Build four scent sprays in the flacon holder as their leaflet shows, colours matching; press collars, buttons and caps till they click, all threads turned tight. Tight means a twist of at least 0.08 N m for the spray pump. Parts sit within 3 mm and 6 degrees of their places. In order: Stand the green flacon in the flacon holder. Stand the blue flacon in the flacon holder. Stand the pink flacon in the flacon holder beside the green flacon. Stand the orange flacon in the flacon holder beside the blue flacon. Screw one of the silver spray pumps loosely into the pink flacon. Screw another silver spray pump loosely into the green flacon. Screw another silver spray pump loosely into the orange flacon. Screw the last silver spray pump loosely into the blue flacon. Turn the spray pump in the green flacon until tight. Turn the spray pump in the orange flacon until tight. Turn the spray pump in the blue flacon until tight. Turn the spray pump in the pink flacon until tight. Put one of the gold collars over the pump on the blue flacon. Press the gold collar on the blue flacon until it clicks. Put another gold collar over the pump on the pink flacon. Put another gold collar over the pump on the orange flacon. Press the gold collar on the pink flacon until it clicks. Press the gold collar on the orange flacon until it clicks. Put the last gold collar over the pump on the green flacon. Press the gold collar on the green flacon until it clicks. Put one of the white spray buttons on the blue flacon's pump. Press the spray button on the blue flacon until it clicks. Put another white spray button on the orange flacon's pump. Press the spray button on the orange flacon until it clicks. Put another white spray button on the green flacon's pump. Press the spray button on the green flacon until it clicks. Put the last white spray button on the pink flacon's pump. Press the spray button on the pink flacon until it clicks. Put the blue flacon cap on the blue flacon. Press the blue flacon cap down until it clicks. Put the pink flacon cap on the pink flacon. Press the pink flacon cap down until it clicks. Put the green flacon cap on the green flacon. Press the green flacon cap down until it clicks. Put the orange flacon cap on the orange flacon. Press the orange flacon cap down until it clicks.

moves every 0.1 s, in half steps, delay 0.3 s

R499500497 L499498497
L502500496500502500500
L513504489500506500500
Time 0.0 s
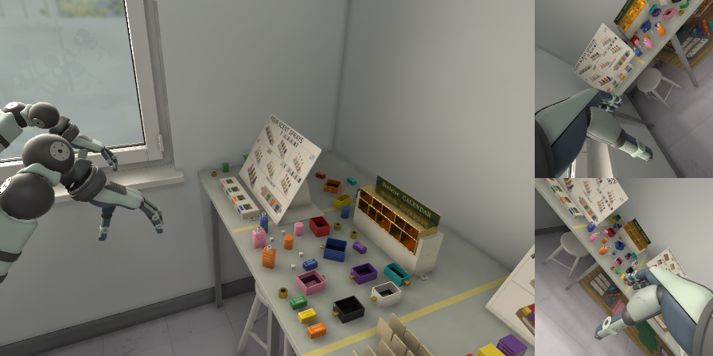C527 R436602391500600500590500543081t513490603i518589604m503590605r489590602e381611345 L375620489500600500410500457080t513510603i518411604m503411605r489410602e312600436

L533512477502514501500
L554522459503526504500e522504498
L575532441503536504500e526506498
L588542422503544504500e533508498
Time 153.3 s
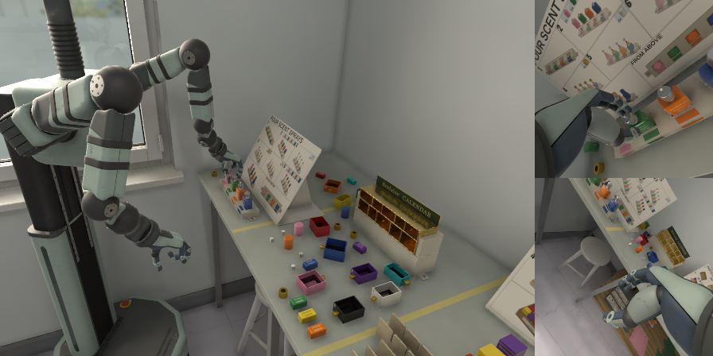C527 R442653426500600500582500557048t513509605i520569605m506570605r492533555e429542419 L471657556500600500431499427027t513480604i520441606m506441606r492466555e445542528

L498500502500396500500
L498500502500394500500
L498500502500396500500
L498500502500396500500
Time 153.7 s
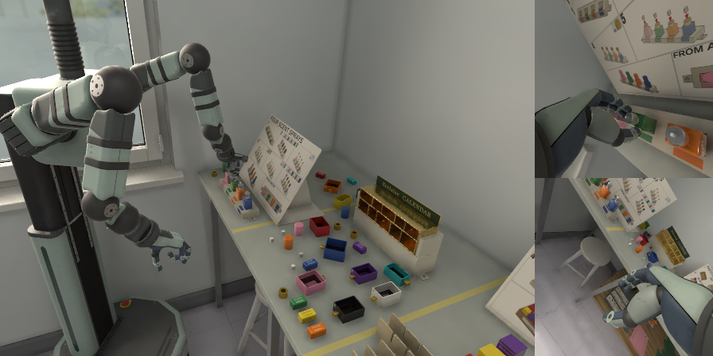C527 R442653426500600500582500557048t513509605i520569605m506570605r492533555e429542419 L471657556500600500491500400027t513480604i520441606m506441606r492466555e446545529

L498500502500396500500
L498498502498396500500
L498498502498396500500
L498498502500400500500
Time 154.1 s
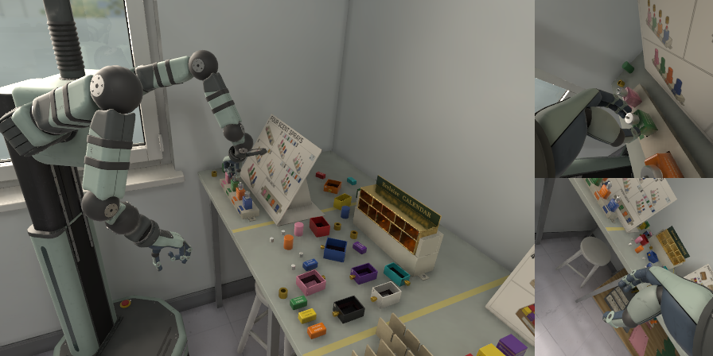C527 R442653427500600500582500557048t513509605i520569605m506570605r492533555e429542419 L472657556500600501570500428027t513480604i520441606m506441606r492466555e451553542

L498500502500414500500
L498500502500432500500
L496498500500462500500
hold
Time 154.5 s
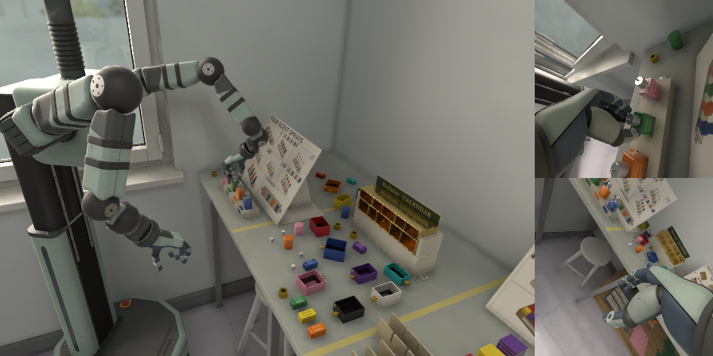C527 R442653427500600500582500557048t513509605i520569605m506570605r492533555e429542419 L472657556500600501600500494027t513480604i520441606m506441606r492466555e453560559

hold
hold
hold
hold
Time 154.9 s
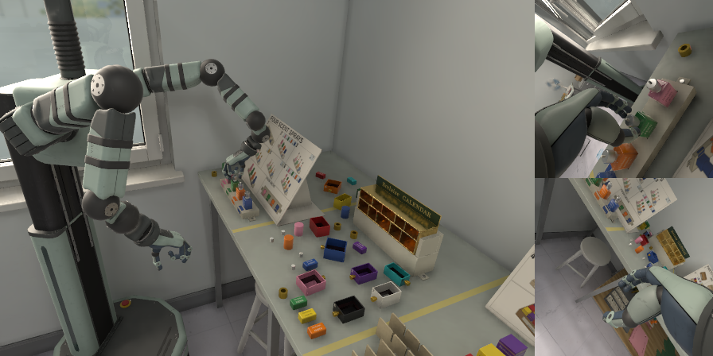C527 R442653427500600500582500557048t513509605i520569605m506570605r492533555e429542419 L472657557500600500598500518027t513480604i520441606m506441606r492466555e452561564

hold
hold
hold
L496500500
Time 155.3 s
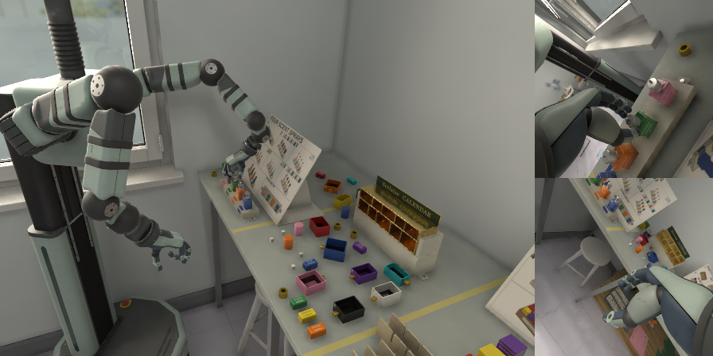C527 R442653427500600500582500557048t513509605i520569605m506570605r492533555e429542419 L472657556500600500598500518027t513480604i520441606m506441606r492466555e452561564

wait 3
L496498500500502500500t500497501i500505500m500504500
L498500498500504500500t500496501i500506500m500506500
L498500498t500495500i500506500m500506500
Lt500496499i500502499m500503499
Lt501492498i499504499m500504499
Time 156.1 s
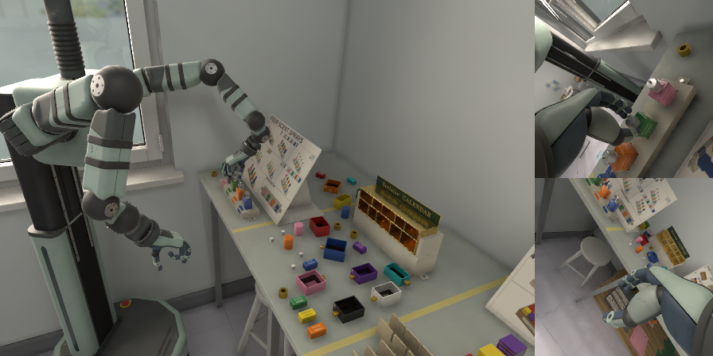C527 R442653427500600500582500557048t513509605i520569605m506570605r492533555e429542419 L472657556500600500599500516021t513478605i520445606m506444606r492466555e452561564

Lt501485495i499508497m499507497r500500498
Lt502478492i498512496m499510496
L498498500500504500500i498513495r500500497
L498498500500524500500t503484495i498512497m500505498
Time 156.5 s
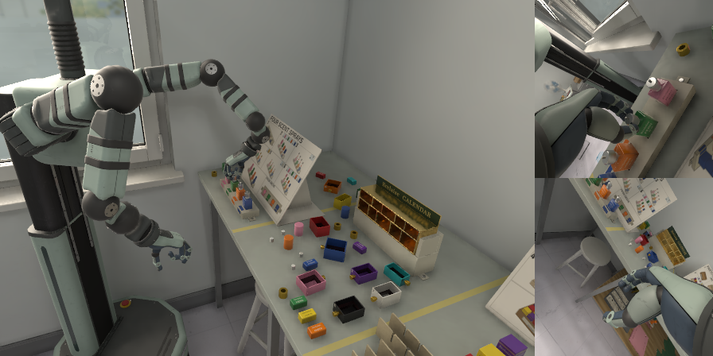C527 R442653427500600500582500557048t513509605i520569605m506570605r492533555e429542419 L472657556500600500599500516012t512473604i520447605m505450605r492466555e452561564

L496498500500548500500t502488496i498510497m500503499r500500498
L496496498500572500500r500500498
L496496498500588500500t502490496i498508497m500502499r500500498
L496498498500596500500t501492498i499507498m500501500r500500498
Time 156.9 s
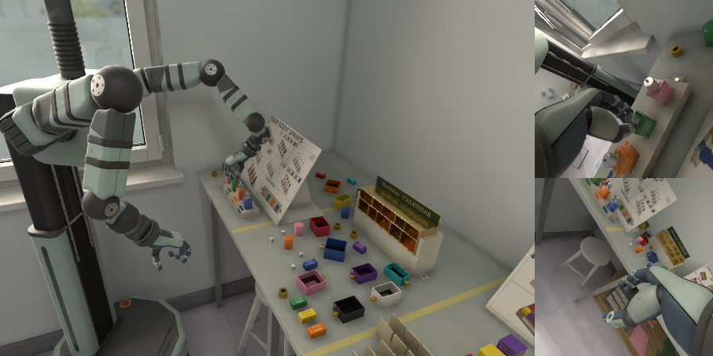C527 R442653427500600500582500557048t513509605i520569605m506570605r492533555e429542419 L472657556500600500600500499010t512472604i520447606m505451604r492466552e453560558

L496498500500598500500t501492498i499508498r500500498
L496496502500598500500t501488497i499510497m500502499r500499498
L496498502500596500500t501488496e481466437
L496498500500596500500t500490497i499507498m500501499
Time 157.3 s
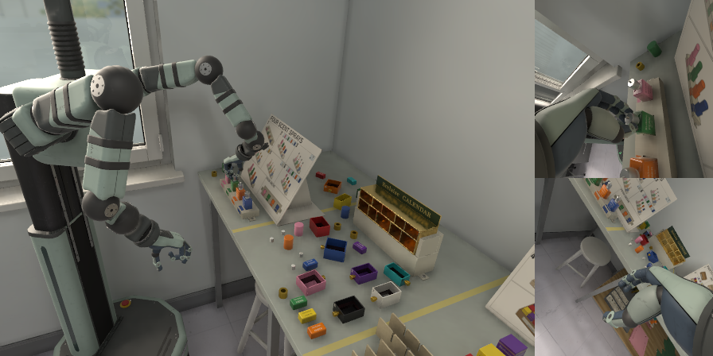C527 R442653427500600500582500557048t513509605i520569605m506570605r492533555e429542419 L471657556500600500577501437011t513473604i520447606m505451604r492466549e452554543

L496498500498596500500t500493498i498506498r500499499
L496498500498596500500t500494498m500499500
L496500502500598498500t500495498r500499499
L498500502500598498500t500494498i499507498m500501500
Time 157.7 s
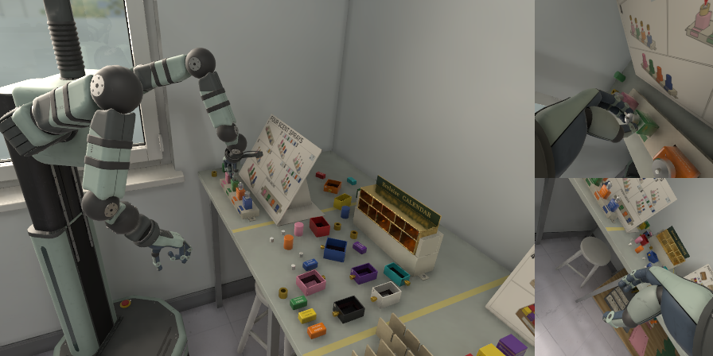C527 R442653427500600500582500557048t513509605i520569605m506570605r492533555e429542419 L471657556499600500518501402011t513473604i520447606m505451604r492465548e447546531

L498500500498598500500t501489497i499509497m500503499
L498500500498598500500t501484495i499511496m500505498
L498500502498594500500t502481493i498512495m500506497
L498498502498584498500t502480492i498513495
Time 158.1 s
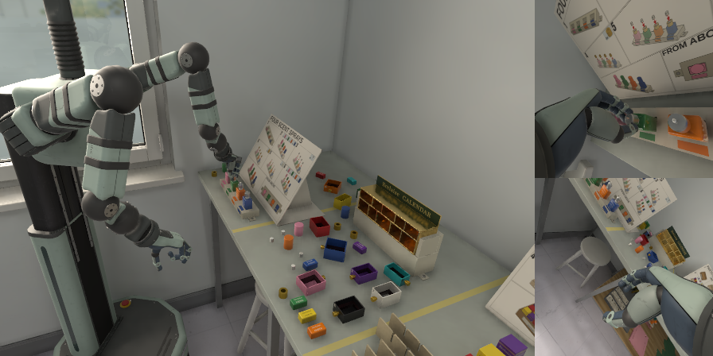C527 R442653427500600500582500557048t513509605i520569605m506570605r492533555e429542419 L471657556500600500449500414011t512473604i520448605m505450604r492464547e445543527

L498498502498576498500t502481493i498512496e509490557
L498500500500570500500i498513496
L498500500500568500500e509494582
L498498500500568500500t502483494i498511497m500504499
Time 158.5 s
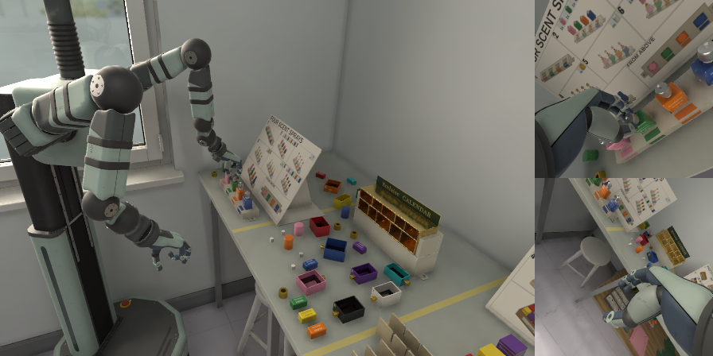C527 R443653427500600500582500557048t513509605i520569605m506570605r492533555e429542419 L471657557500600500408500460010t512472604i520448605m505451604r492464547e446541535

L498498500498568500500t502486495i498510497m500502499
L498500500498574500500t501489496i499509497m500501499
L500500500498580500500t501494498i499507498m501500500
L500498500500588500500t500495499m500499501
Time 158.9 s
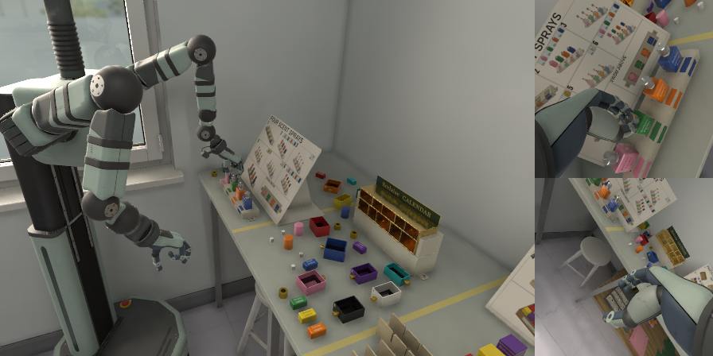C527 R443653427500600500582500557048t513509605i520569605m506570605r492533555e429542419 L471657557500600500400500507010t512472604i520447606m505451604r492464547e447541553

L500498498500596500500t501493498i498509497m500501500
L498500498500600500500t501492498m500501500
L498500498498600500500t501491497i499509497m500502499
L498500500498596500500t501490497
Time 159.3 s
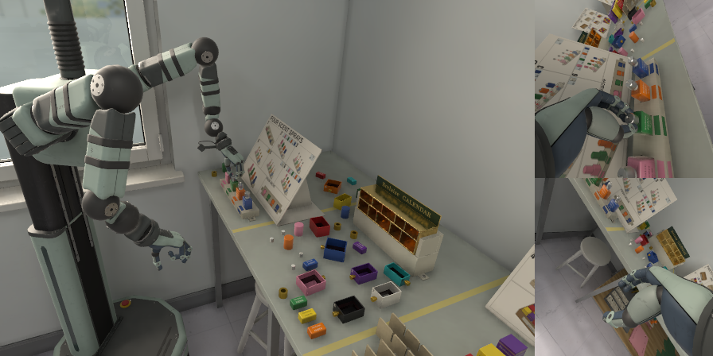C527 R442653427500600500582500557048t513509605i520569605m506570605r492533555e429542419 L471657557500600500423500564012t512473604i520448606m505450604r492464547e447545565

L498500500500596500500m500501500
L498498498500598500500t502489497i498510497m500502500
L498498496500598500500t502488497
L498498498500584500500t502489497
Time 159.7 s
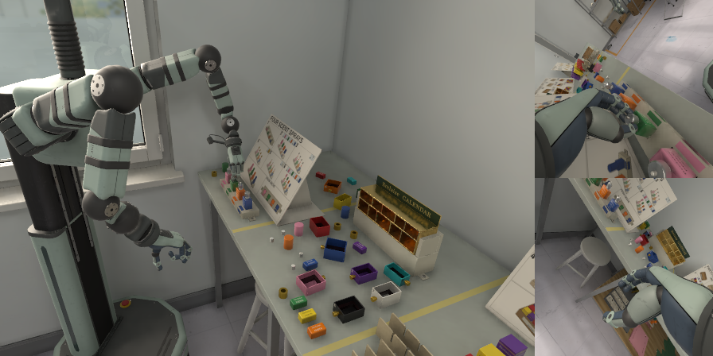C527 R443653427500600500582500557048t513509605i520569605m506570605r492533555e429542419 L471658557500600500484501599011t512473604i520448605m505451604r492464547e449552566

L498498498500568500500t501492498i499508498m500501500
L496498498500542500500t501494498i499506498m500499500
Lt501496499r500500501
Lt501496499i499505498m500499500r500500502
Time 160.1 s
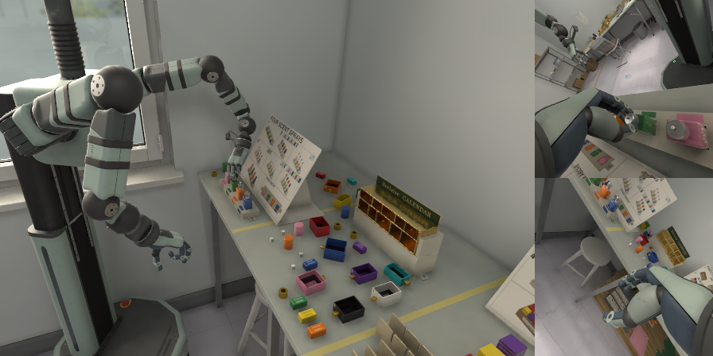C527 R443653427500600500582500557048t513509605i520569605m506570605r492533555e429542419 L472658557500600500544500590011t512473604i520448606m505451605r492464547e452559562

Lt501496499r500501503
Lt501496499i500504499m500501500
Lt500498500i500502500r500500499
Lt499500500i499500500m500499500
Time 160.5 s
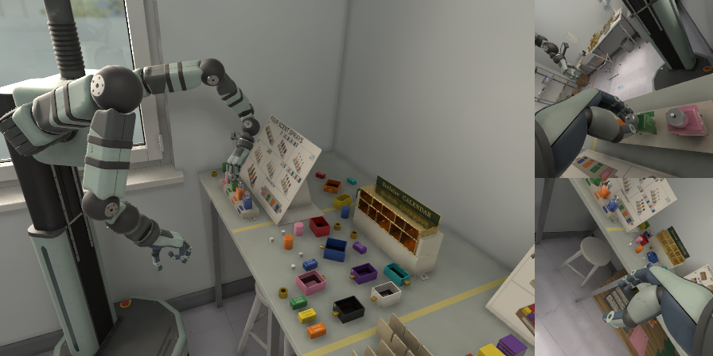C527 R442653427500600500582500557048t513509605i520569605m506570605r492533555e429542419 L471658557500600500550500586012t512474604i520448605m505450605r492465549e452560561

L498496500t500501500i499500500
L498496500500498500500i500499500m500498500
L498498500500480500500t500501500i500499500
L498500500500454500500t500502500i500497500m500497500
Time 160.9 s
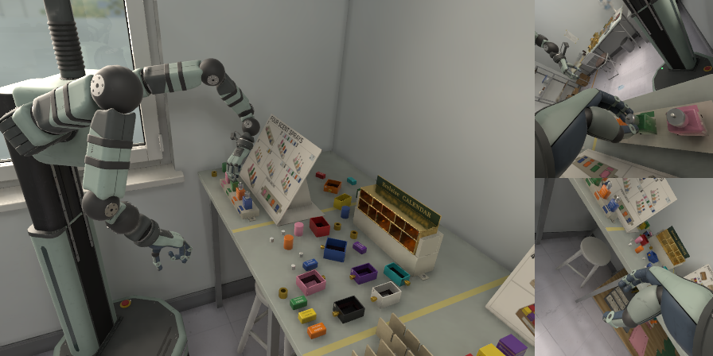C527 R443653427500600500582500557048t513509605i520569605m506570605r492533555e429542419 L472657557500600500550500586014t512475605i519447606m505450605r492465548e452560561

L496500500500428500500t501505500i500494500m500493500r500500501
L498498500500408500500i500495499r500501504
L498496502500398500500m500495500r500501505
L498496502500396500500r500501505
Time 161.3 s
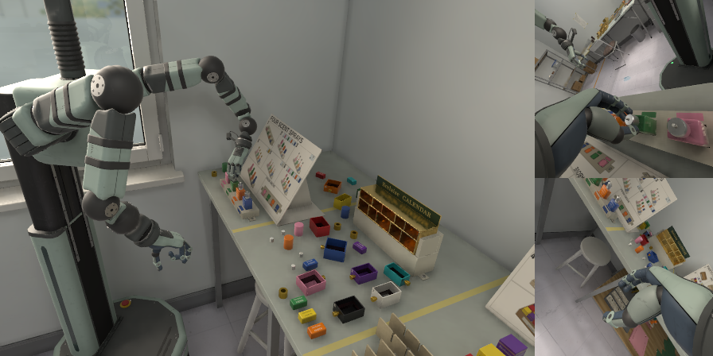C527 R443653427500600500582500557048t513509605i520569605m506570605r492533555e429542419 L472658557500600500522500597020t512478605i519444606m505446605r492465548e451556564

L496498500502396500500r500501504
L496498500502396500500
L496498500500396500500
L498498498500398500500
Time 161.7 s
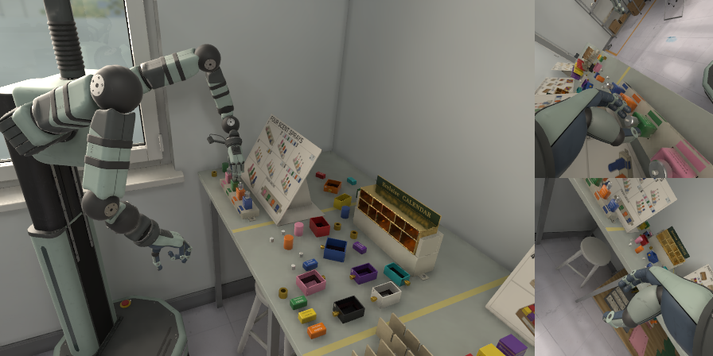C527 R442653427500600500582500557048t513509605i520569605m506570605r492533555e429542419 L471657557500600500449500586027t512481605i519441605m505441605r492466554e448548567

L498498500502408500500
L498498500502422500500
L498498498500430498500
L496498498500432500500
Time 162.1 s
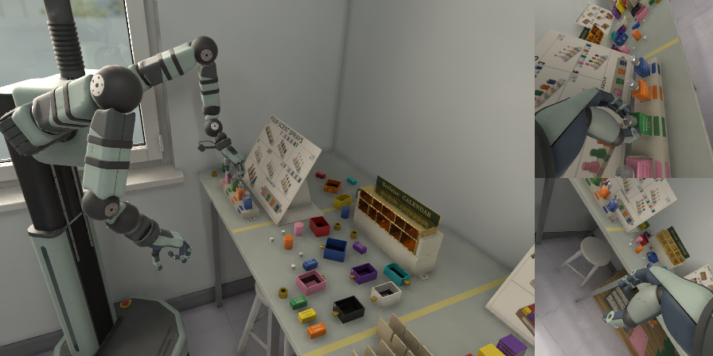C527 R442653427500600500582500557048t513509605i520569605m506570605r492533555e429542419 L471657557499600500407499538027t512481605i519441605m505441605r492467555e446543565

L496498500500434500500
L498498502502434500500
L498498502502426500500
L500498502502416500500
